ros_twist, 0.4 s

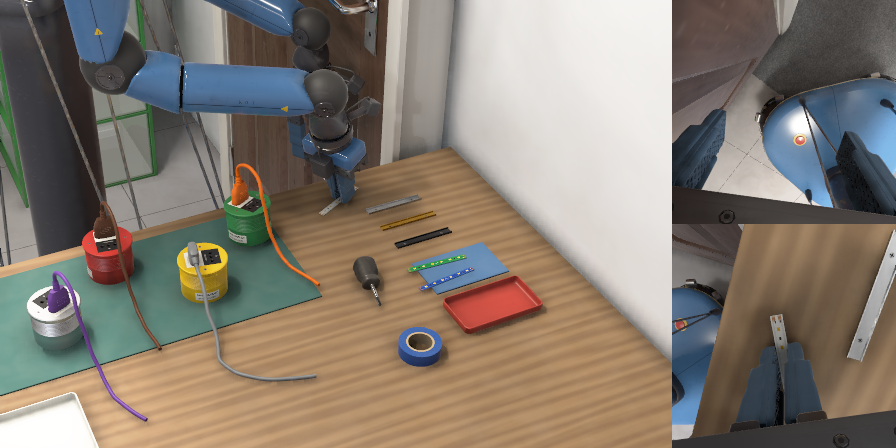R 428 -64 796, 10 24 -97, 92 -39 0, 9. L 328 154 746, 8 -4 -100, -41 -91 0, 94. Camera 757 -1558 1898, -18 77 -61, 97 24 2

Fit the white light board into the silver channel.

right_twist: {linear: {x: 0.000, y: -0.002, z: 0.031}, angular: {x: 0.00, y: 0.00, z: 0.00}}
right_gripper: {position: 0.006}
left_twist: {linear: {x: 0.000, y: 0.000, z: 0.000}, angular: {x: 0.00, y: 0.00, z: 0.00}}
left_gripper: {position: 0.094}
